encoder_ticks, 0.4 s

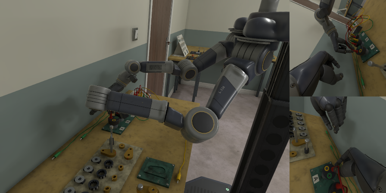R joints -29 63 -16 29 25 -54 -5, 609 202 892, -8 10 -99, 75 66 1, 0, tips 13 39 125, 16 55 126, 7 44 65, -10 43 58, -21 41 52. L joints 57 58 -56 57 104 -71 -107, 620 325 957, 57 -19 -80, -15 93 -32, 9, tips 15 -30 125, 16 -63 126, 7 -44 74, -10 -40 66, -21 -39 60. Torso joints 602. Base. Camera 212 916 1333, 28 -87 -40, -94 -33 6
1721,2766,1860,2382,2336,1430,1987,0,13,39,125,16,55,126,7,44,65,-10,43,58,-21,41,52,2692,2702,1409,2699,3232,1245,832,9,15,-30,125,16,-63,126,7,-44,74,-10,-40,66,-21,-39,60,602,0,0,2048

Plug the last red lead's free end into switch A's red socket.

1721,2765,1859,2389,2334,1425,1991,0,15,47,123,17,47,124,7,44,68,-10,42,59,-21,41,54,2694,2701,1408,2703,3231,1245,833,8,14,-30,125,16,-63,125,7,-44,74,-10,-40,66,-21,-39,59,602,0,0,2048
